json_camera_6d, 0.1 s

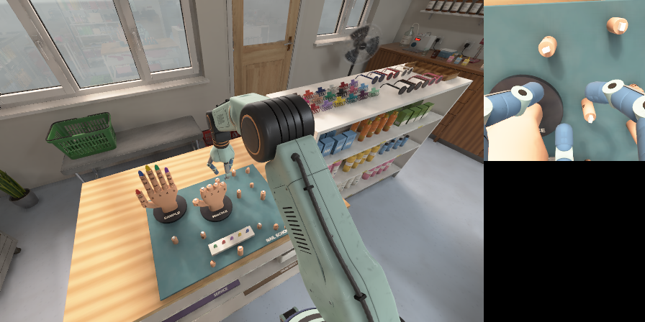R -77 48 817, 0 74 67, 99 7 -7, 44, tips 0 -30 146, 26 15 146, -26 15 146. Base. Camera 712, 0 -73 -68
{"arm": {"position": [-0.077, 0.048, 0.817], "rotation": [0.101, -0.671, 0.734, 0.995, 0.070, -0.073], "gripper": 0.044, "thumb": [0.000, -0.030, 0.146], "index": [0.026, 0.015, 0.146], "middle": [-0.026, 0.015, 0.146]}, "base": [0.000, 0.000, 0.000]}

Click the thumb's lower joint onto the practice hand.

{"arm": {"position": [-0.105, 0.053, 0.842], "rotation": [0.255, -0.652, 0.714, 0.967, 0.175, -0.186], "gripper": 0.045, "thumb": [0.000, -0.030, 0.146], "index": [0.027, 0.015, 0.146], "middle": [-0.027, 0.015, 0.146]}, "base": [0.000, 0.000, 0.000]}
